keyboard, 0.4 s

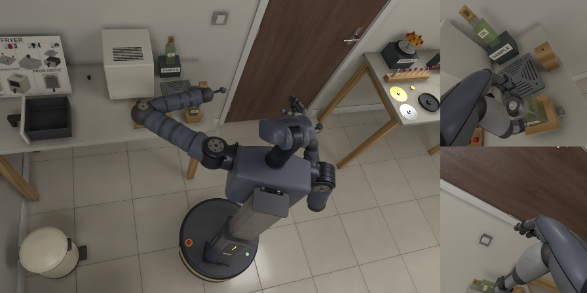R 556 1179 905, -82 -10 57, 56 11 82, 96, tips 15 -12 123, 21 106 124, 4 106 125, -13 107 122, -28 104 102. L 123 1350 986, 1 100 0, 41 0 -91, 44, tips 15 -17 125, 24 -76 126, 6 -77 125, -10 -40 66, -21 -39 60. Base. Camera 2351, 16 87 47, 98 -18 0

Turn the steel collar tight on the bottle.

L> q34 x12 thumb 0 -6 0 index 0 7 0 middle 0 5 0
